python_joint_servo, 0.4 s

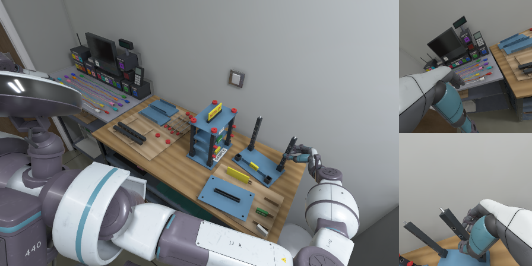R joints 144 96 -131 80 157 -31 -6, 671 -731 147, 47 74 -49, 83 -55 -3, 33, tips 21 31 153, 34 84 154, 9 85 154. L joints 57 103 -27 115 87 -53 24, 599 550 242, -1 0 -100, -100 0 1, 119, tips 21 14 152, 30 -130 154, 6 -130 154. Torso joints 433. Base. Camera -126 -452 890, 72 16 -67, 26 -96 5
right.servo_j([2.519, 1.679, -2.282, 1.392, 2.743, -0.547, -0.097])
right.gripper.move(0.033)
right.move_thumb(0.021, 0.031, 0.153)
right.move_index(0.034, 0.084, 0.154)
right.move_middle(0.009, 0.085, 0.154)
left.servo_j([0.992, 1.795, -0.475, 2.015, 1.519, -0.934, 0.423])
left.gripper.move(0.119)
left.move_thumb(0.021, 0.014, 0.152)
left.move_index(0.030, -0.130, 0.154)
left.move_middle(0.006, -0.130, 0.154)
torso.move(0.433)
base.move(0.000, 0.000, 0.000)

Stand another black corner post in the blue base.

right.servo_j([2.516, 1.694, -2.261, 1.376, 2.726, -0.578, -0.092])
left.servo_j([0.993, 1.797, -0.477, 2.016, 1.520, -0.932, 0.423])
